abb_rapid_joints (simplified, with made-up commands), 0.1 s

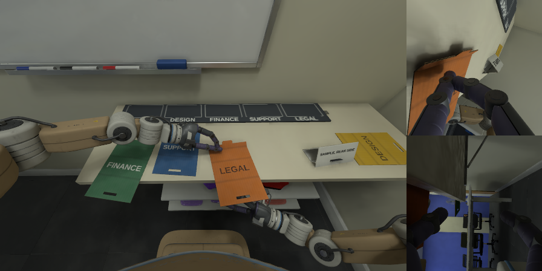R joints 32 43 -111 90 44 29 -138, 283 -80 688, 40 92 0, -1 0 -100, 66, tips 0 -42 146, 0 41 147. L joints 74 27 -94 93 -15 7 -93, 438 -58 816, 14 -91 -40, 39 -32 86, 0, tips 0 -20 139, 0 -33 158. Torso joints 373. Base. Head 0 50. Camera 112 -1 1237, 64 0 -77, 0 -100 0
T_ROB_R: MoveAbsJ [31.8,43.0,-110.5,90.4,44.3,29.1,-137.7], v10, fine, tool0;
T_ROB_R: g_MoveTo 66.3;
T_ROB_R: Set_thumb [0.0,-41.6,146.0];
T_ROB_R: Set_index [0.0,41.3,146.6];
T_ROB_L: MoveAbsJ [74.2,26.7,-94.4,92.9,-14.8,7.0,-93.4], v10, fine, tool0;
T_ROB_L: g_MoveTo 0.0;
T_ROB_L: Set_thumb [0.0,-20.5,139.2];
T_ROB_L: Set_index [0.0,-32.9,158.0];
Set_torso [372.8];
Set_base [0.0,0.0,0.0];
Set_head [0.0,49.9];

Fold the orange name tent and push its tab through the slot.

T_ROB_R: MoveAbsJ [32.1,43.6,-110.9,91.7,44.1,28.4,-138.3], v60, fine, tool0;
T_ROB_R: g_MoveTo 67.3;
T_ROB_R: Set_thumb [0.0,-42.7,146.0];
T_ROB_R: Set_index [0.0,42.3,146.6];
T_ROB_L: MoveAbsJ [72.2,30.5,-94.9,95.4,-13.2,8.5,-95.7], v200, fine, tool0;
T_ROB_L: Set_thumb [0.0,-32.0,128.7];
T_ROB_L: Set_index [0.0,-25.8,158.0];
